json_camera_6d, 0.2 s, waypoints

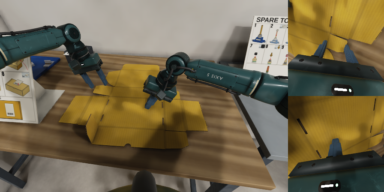R 16 37 559, -42 65 63, -90 -36 -23, 0. L -196 -53 599, 28 73 62, -96 17 24, 56. Base. Head 0 42. Camera 417, 0 -74 -67
{"right": {"position": [0.016, 0.037, 0.559], "rotation": [-0.079, 0.664, -0.743, -0.903, -0.364, -0.229], "gripper": 0.000}, "left": {"position": [-0.196, -0.053, 0.599], "rotation": [-0.070, 0.657, -0.751, -0.956, 0.170, 0.237], "gripper": 0.056}, "base": [0.000, 0.000, 0.000], "head": [0.001, 0.733]}

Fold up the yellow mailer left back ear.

{"right": {"position": [0.016, 0.045, 0.566], "rotation": [-0.094, 0.656, -0.749, -0.904, -0.371, -0.211], "gripper": 0.000}, "left": {"position": [-0.204, -0.033, 0.619], "rotation": [-0.070, 0.658, -0.750, -0.963, 0.153, 0.224], "gripper": 0.056}, "base": [0.000, 0.000, 0.001], "head": [0.004, 0.732]}
